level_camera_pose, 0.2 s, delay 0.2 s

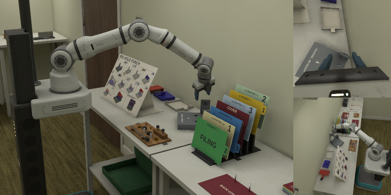R 302 709 1990, 4 87 48, 87 -26 41, 65. Base. Camera 850, 0 34 94, 100 0 0
R576677747504587548587474541065 B500500500

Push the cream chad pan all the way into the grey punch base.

R572677749501590544568468566065
